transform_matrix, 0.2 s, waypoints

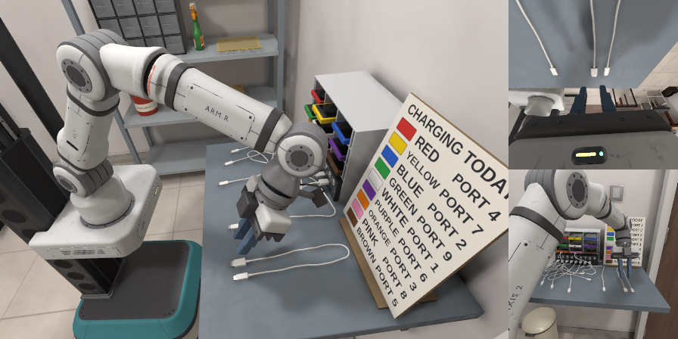R 515 -267 72, -48 -12 -87, 25 -97 0, 24. Camera 559 -555 508, -3 75 -66, 100 0 -5
matrix: 0.843 0.251 -0.476 0.515 0.219 -0.968 -0.123 -0.267 -0.492 -0.001 -0.871 0.072; gripper: 0.024

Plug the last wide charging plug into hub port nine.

matrix: 0.855 0.183 -0.485 0.512 0.158 -0.983 -0.093 -0.273 -0.494 0.003 -0.869 0.044
